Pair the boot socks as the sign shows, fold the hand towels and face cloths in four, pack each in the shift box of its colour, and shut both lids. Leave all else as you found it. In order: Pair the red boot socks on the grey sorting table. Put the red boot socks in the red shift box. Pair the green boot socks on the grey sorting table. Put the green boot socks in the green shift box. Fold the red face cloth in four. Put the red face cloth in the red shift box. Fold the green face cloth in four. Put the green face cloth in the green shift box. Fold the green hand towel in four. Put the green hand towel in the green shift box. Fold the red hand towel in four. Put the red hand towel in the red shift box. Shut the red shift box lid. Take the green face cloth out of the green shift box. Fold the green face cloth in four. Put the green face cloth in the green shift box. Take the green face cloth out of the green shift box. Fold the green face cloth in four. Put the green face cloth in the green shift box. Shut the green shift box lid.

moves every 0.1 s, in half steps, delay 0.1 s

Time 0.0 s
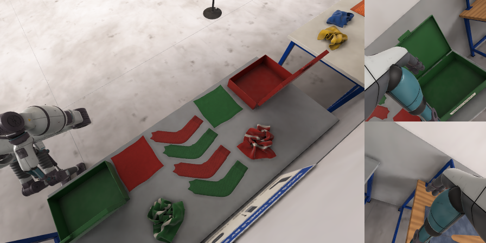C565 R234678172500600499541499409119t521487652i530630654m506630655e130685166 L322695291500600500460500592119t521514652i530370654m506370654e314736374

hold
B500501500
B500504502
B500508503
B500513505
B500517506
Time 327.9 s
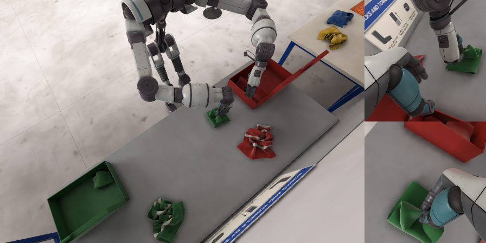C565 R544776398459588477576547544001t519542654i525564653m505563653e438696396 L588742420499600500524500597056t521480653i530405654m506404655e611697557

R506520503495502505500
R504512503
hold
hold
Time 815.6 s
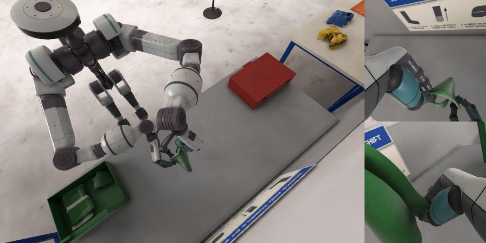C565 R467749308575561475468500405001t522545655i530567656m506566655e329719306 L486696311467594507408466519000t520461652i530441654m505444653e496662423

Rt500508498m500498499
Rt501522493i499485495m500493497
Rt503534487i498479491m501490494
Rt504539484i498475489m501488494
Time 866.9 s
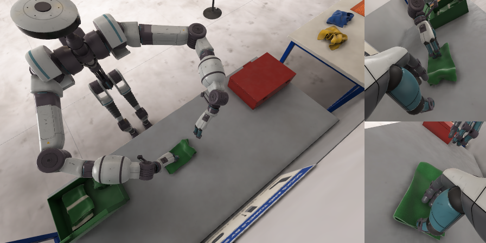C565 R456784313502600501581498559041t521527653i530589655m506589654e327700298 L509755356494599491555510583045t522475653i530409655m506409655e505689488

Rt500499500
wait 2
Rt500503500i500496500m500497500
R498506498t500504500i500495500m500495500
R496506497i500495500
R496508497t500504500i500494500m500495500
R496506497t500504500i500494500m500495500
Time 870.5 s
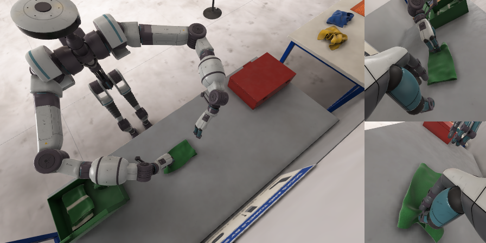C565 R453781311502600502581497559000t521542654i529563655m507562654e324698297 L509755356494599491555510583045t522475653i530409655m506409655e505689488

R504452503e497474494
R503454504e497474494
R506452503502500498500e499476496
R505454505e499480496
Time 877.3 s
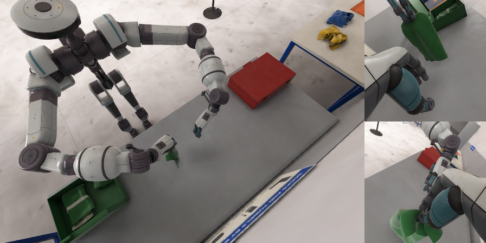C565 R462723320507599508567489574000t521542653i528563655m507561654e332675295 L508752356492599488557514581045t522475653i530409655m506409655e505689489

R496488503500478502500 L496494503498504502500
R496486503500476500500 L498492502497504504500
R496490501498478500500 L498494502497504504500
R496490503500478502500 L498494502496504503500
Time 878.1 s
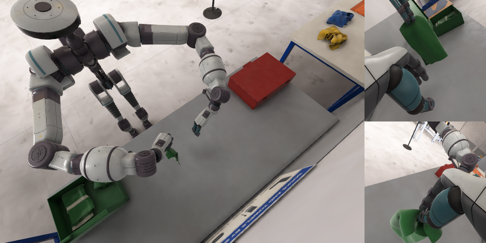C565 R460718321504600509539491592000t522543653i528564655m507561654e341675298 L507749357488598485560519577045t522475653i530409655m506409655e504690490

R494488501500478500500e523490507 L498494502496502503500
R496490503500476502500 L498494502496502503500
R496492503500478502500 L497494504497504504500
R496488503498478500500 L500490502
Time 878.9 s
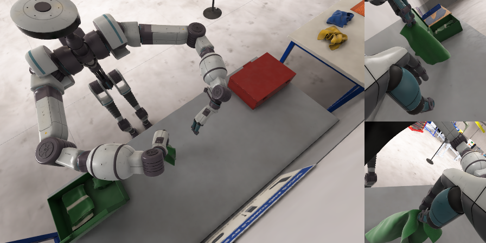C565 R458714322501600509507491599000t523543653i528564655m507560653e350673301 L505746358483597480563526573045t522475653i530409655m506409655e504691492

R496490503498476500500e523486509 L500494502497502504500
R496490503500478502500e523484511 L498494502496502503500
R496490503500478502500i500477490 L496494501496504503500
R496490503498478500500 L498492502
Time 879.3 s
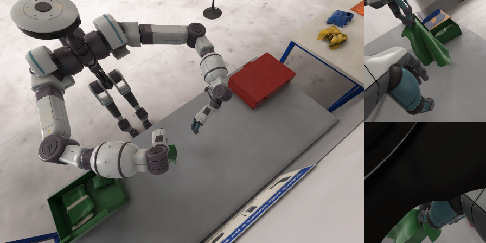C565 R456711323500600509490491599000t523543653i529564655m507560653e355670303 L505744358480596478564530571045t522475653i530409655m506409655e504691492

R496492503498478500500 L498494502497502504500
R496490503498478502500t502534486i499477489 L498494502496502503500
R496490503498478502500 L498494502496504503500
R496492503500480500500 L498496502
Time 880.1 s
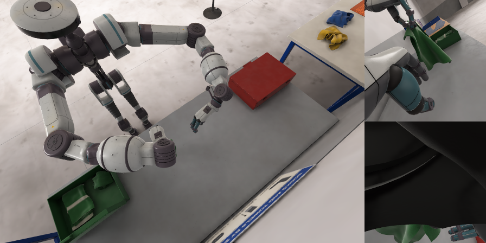C565 R455709324498600507464493593000t524544653i530564655m507560653e361667307 L504742359477594475565534568045t522475653i530409655m506409655e504692493

R500498500500498500500
hold
hold
L500498500
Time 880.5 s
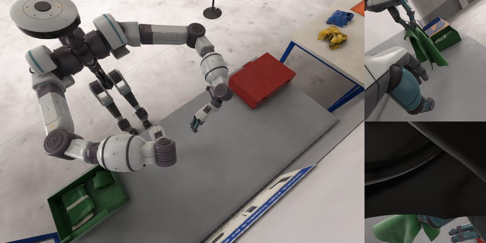C565 R455708324498600507464493593000t524544653i530564655m507560653e361666307 L504742359476594475564535568045t522475653i530409655m506409655e504692493

hold
hold
hold
hold
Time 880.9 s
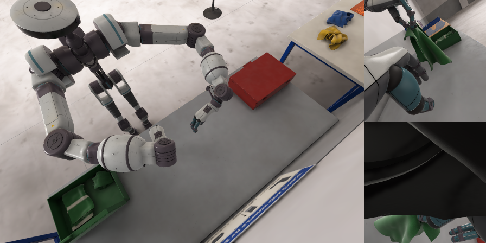C565 R455708324498600507464493593000t524544653i530564655m507560653e361666307 L504742359476594475564535568045t522475653i530409655m506409655e504692493

R498500500
hold
hold
hold
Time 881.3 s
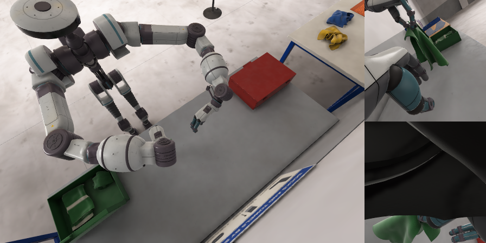C565 R454708324498600507464493593000t524544653i530564655m507560653e361666307 L504742359476594475564535568045t522475653i530409655m506409655e504692493

hold
hold
hold
hold
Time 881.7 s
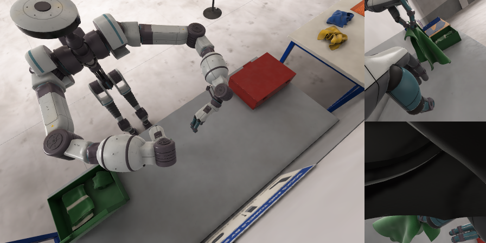C565 R454708324498600507464493593000t524544653i530564655m507560653e361666307 L504742359476594475564535568045t522475653i530409655m506409655e504692493

hold
hold
hold
hold
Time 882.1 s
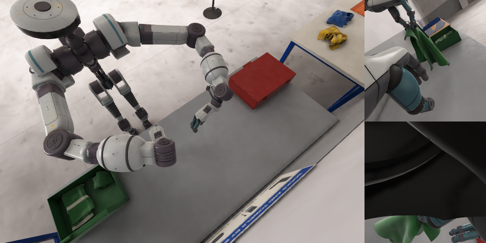C565 R454708324498600507464493593000t524544653i530564655m507560653e361666307 L504742359476594475564535568045t522475653i530409655m506409655e504692493

hold
hold
hold
hold
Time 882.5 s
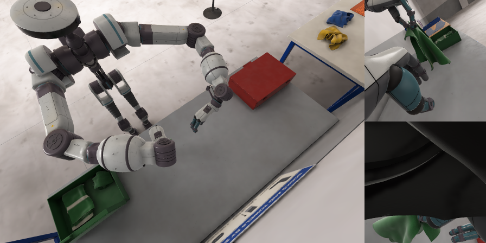C565 R454708324498600507464493593000t524544653i530564655m507560653e361666307 L504742359476594475564535568045t522475653i530409655m506409655e504692493

hold
hold
hold
hold
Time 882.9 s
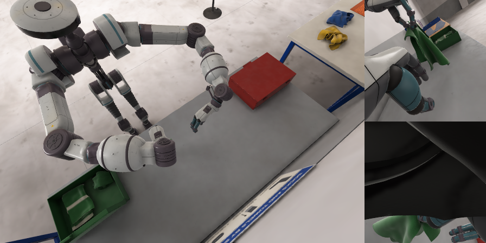C565 R454708324498600507464493593000t524544653i530564655m507560653e361666307 L504742359476594475564535568045t522475653i530409655m506409655e504692493

hold
hold
hold
hold
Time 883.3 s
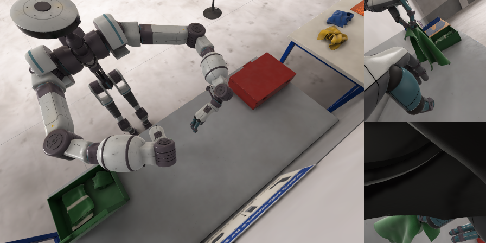C565 R454708324498600507464493593000t524544653i530564655m507560653e361666307 L504742359476594475564535568045t522475653i530409655m506409655e504692493

hold
hold
hold
hold
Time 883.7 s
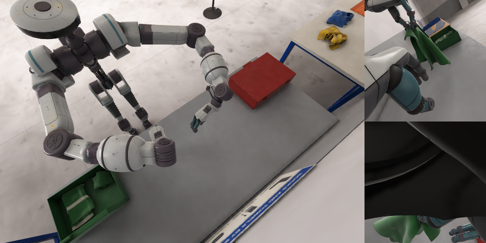C565 R454708324498600507464493593000t524544653i530564655m507560653e361666307 L504742359476594475564535568045t522475653i530409655m506409655e504692493

hold
hold
hold
hold
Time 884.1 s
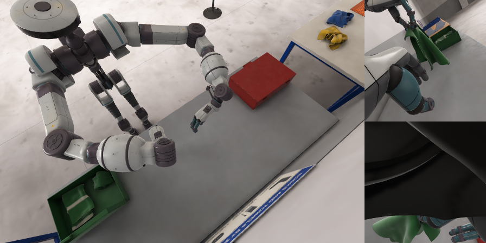C565 R454708324498600507464493593000t524544653i530564655m507560653e361666307 L504742359476594475564535568045t522475653i530409655m506409655e504692493

hold
hold
hold
hold
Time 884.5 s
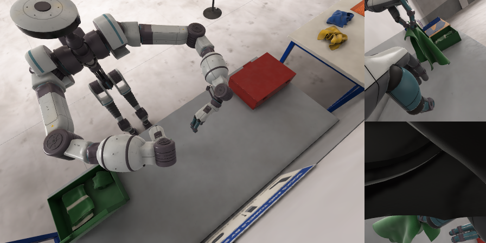C565 R454708324498600507464493593000t524544653i530564655m507560653e361666307 L504742359476594475564535568045t522475653i530409655m506409655e504692493

hold
hold
hold
hold
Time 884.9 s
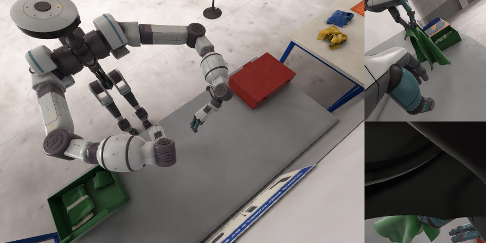C565 R454708324498600507464493593000t524544653i530564655m507560653e361666307 L504742359476594475564535568045t522475653i530409655m506409655e504692493

L499500496503496504500t500501500i500499500m500499500
L495500493509490511500m500498500
L493502489514484516500e503494492
L492502487515478520500t500501500e503494492
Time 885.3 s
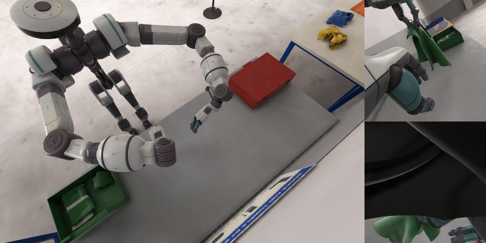C565 R454708324498600507464493593000t524544653i530564655m507560653e361666307 L503742357471593479557535574047t521476653i530408655m506408655e504692491

L490504485517476522500e501498494
L490504485517478522500
L490506485517478522500
L488506484517476522500
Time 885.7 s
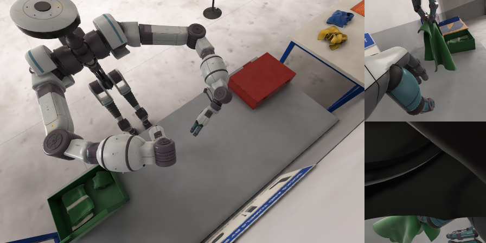C565 R454708324498600507464493593000t524544653i530564655m507560653e361666307 L500743354458590485538532587048t521476653i530408655m506408655e504692490

L488504482517476522500
L486506484515478520500
L486508484515478520500
L486508484517476522500
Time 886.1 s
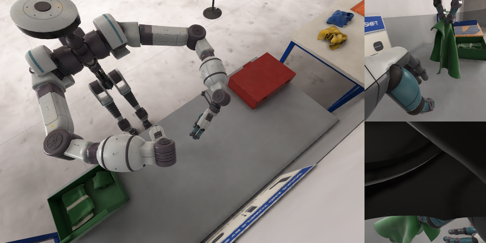C565 R454708324498600507464493593000t524544653i530564655m507560653e361666307 L497744351446584488517525595048t521476653i530408655m506408655e504692488

L488508482515476524500e503496496
L488508482511476524500
L486510484505476525500
L486510486499476524500
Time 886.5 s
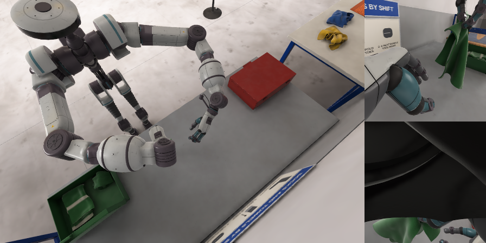C565 R454708324498600507464493593000t524544653i530564655m507560653e361666306 L494745347434573484496518598048t521476653i530408655m506407655e504693488

L484514486495474526500
L482514484495474526500
L480518481495474526500
L481518479495474526500e485544518
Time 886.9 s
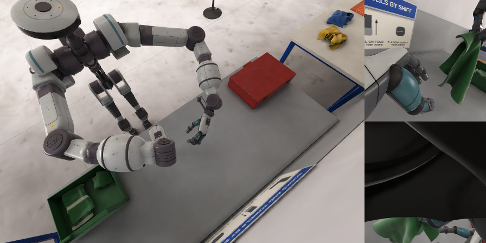C565 R454708324498600507464493593000t524544653i530564655m507560653e361666306 L489748342425558467472517594048t521476653i530408655m506407655e502698492

R500500500 L480522481497474526500e482554518
L478522481497474526500e480556517
L479520479494474527500e478556515
L477522479494474527500e474560513
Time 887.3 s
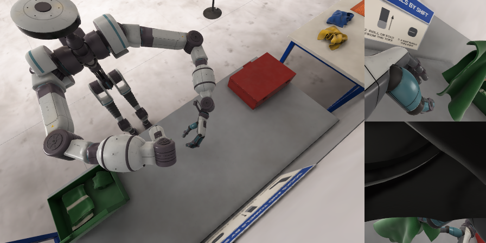C565 R454708324498600507464493593000t524544653i530564655m507560653e361666307 L485751338423544453454513588048t521476653i530408655m506407655e498709495

L477522479497474526500e472562510
L475524478497474526500e471564508
L476524481497476524500e471562506
L480518481495480520500e471556504
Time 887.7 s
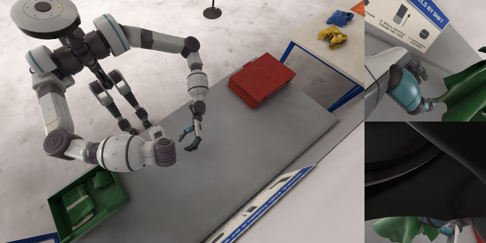C565 R454708324498600507464493593000t524544653i530564655m507560653e361667306 L480756332427527437436504576048t521476653i530408655m506407655e493722497

L486514486496484516500e476542501
L489510489498488512500e482530500
hold
L496504497
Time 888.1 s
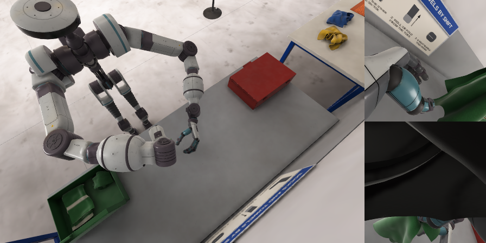C565 R454708324498600507464493593000t524544653i530564655m507560653e361666307 L479757330430521432430500572048t521476653i530408655m506407655e489728497

L498500500
hold
hold
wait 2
L495502493
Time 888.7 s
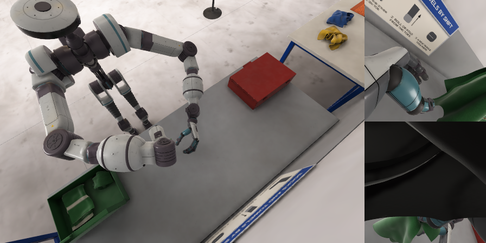C565 R454708324498600507464493593000t524544653i530564655m507560653e361666307 L479757330430521432430500572048t521476653i530408655m506407655e489728497

L488504486
L479506479
L473506474
L471508474
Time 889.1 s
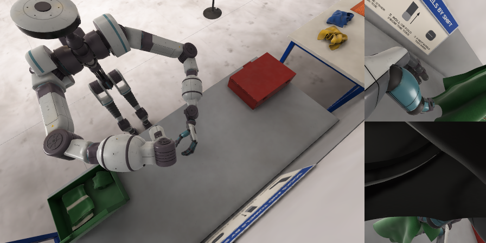C565 R454708324498600507464493593000t524544653i530564655m507560653e361666307 L475758326430521432430500572048t521476653i530408655m506407655e489730493

L471508474
L473508474
L473508474
L475506475
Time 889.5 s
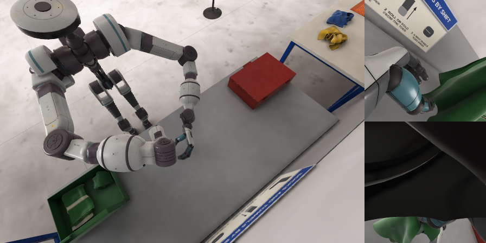C565 R454708324498600507464493593000t524544653i530564655m507560653e361666307 L469760320430521432430500572048t521476653i530408655m506407655e489731488

L479504479
L484506486500498500500
L489504491
L495500493
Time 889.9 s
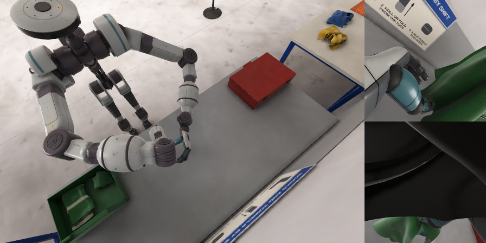C565 R454708324498600507464493593000t524544653i530564655m507560653e361666307 L465761317430521431430500571048t521476653i530408655m506407655e489732484

hold
hold
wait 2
L496502499t500498500i500503500m500502500
L494502497500502502500t500495500i500506500m500505500
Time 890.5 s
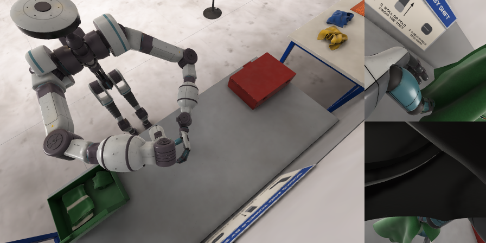C565 R454708324498600507464493593000t524544653i530564655m507560653e361666307 L465761316430521431430500571048t521476653i530409655m506408655e489732483

L496502497t500495500m500505500
L500502500500500500500t500495500i500506500m500505500
Lt500496500i500506500m500505500
Lt500496500i500506500m500505500
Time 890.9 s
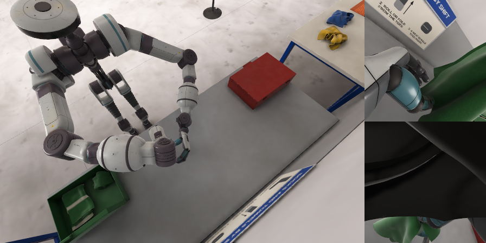C565 R454708324498600507464493593000t524544653i530564655m507560653e361666307 L464762316430521432430500572035t522470653i530416655m506414655e489733483

Lt500496500i500506500m500505500
Lt500496500i500506500m500505500
Lt500496500i500506500m500505500
Lt500495500i500506500m500505500
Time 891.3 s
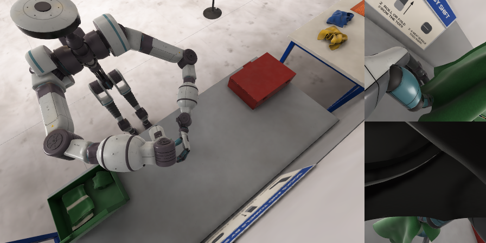C565 R454708324498600507464493593000t524544653i530564655m507560653e361666307 L464762316430521432430500572024t522466653i530424655m506420655e489733483

Lt500495500i500506500m500505500
Lt500495500i500506500m500505500
Lt499495500i500507500m500505500
Lt499495500i500507500m500505500
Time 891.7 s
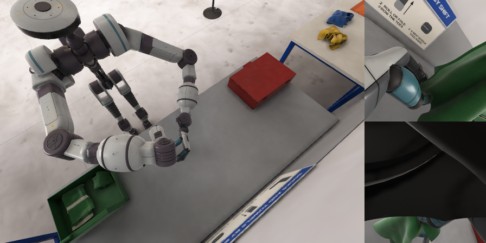C565 R454708324498600507464493593000t524544653i530564655m507560653e361666307 L464762316430521432430500572011t522460653i530431655m506426655e489733483

Lt500495500i500507499m500505500
Lt500495500i500507499m500505500
Lt500494500m500506500
Lt500494500m500506500
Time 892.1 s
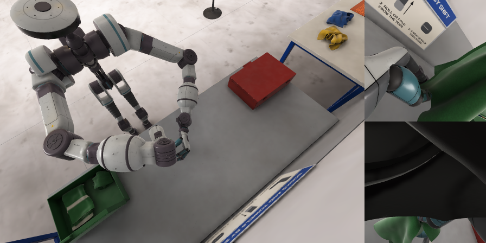C565 R454708324498600507464493593000t524544653i530564655m507560653e361666307 L464762316430521432430500572002t521456654i530436655m506433655e489733483

Lm500506500
Lt500495498m500501499
Lt501483494i499513495m500505497
Lt503471489i498520492m501508495
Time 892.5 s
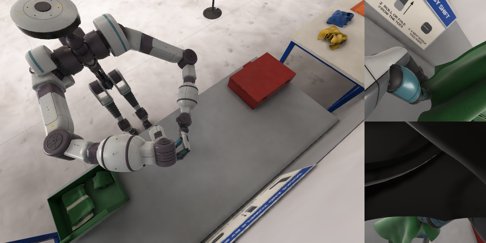C565 R454708324498600507464493593000t524544653i530564655m507560653e361666307 L464762316430521432430500572000t521455654i530436655m506436654e489733483

Lt504463485i498525489m501511495
hold
hold
hold
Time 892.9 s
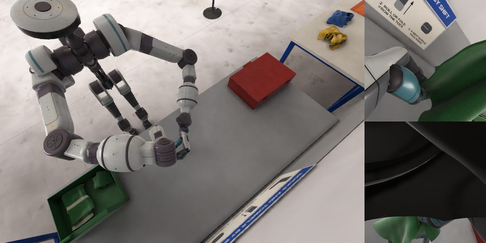C565 R454708324498600507464493593000t524544653i530564655m507560653e361666307 L464762316430521432430500572000t519453654i530437655m506438654e489733483

hold
hold
hold
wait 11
Le494510501
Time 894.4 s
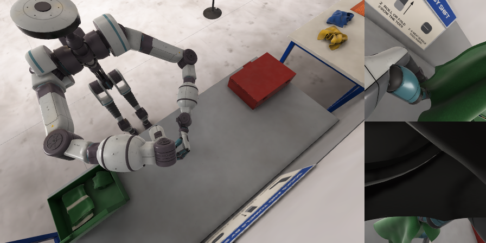C565 R454708324498600507464493593000t524544653i530564655m507560653e361666307 L464762316430521432430500572000t519453654i530437655m506438654e489733483

hold
Le494512503
Le492512503
Le492514503
